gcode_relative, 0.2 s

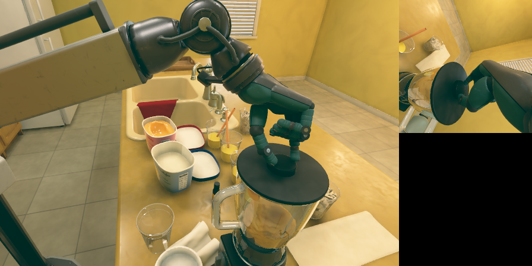R 803 381 1258, 36 -34 -87, 71 71 2, 9, tips 14 28 121, 15 71 123, 7 33 73, -8 29 66, -18 30 60. Camera 818 62 1480, -40 74 -54, 87 49 3

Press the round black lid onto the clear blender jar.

G91 G1 X0.0 Y0.0 Z0.0 A0.0 B0.0 C0.0 S29.9
M100 (thumb) -0.9 -16.6 1.2
M100 (index) -0.9 14.3 0.1
M100 (middle) -0.5 1.1 6.8
M100 (ring) -0.1 1.9 7.7
M100 (little) -0.4 0.9 6.1
